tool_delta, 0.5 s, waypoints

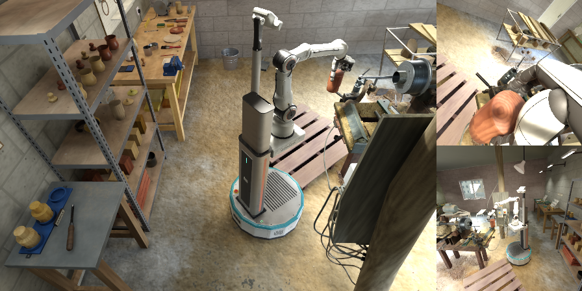R 755 1029 1606, 3 100 2, 73 -3 68, 80, tips 21 13 177, 34 115 178, 9 114 178, -14 61 79, -31 59 72. Base. Camera 1387, -4 72 69, 100 5 0

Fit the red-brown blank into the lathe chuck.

R457528499438490527486t502531496i499484498m500485497r499500500l501499501 B500500500
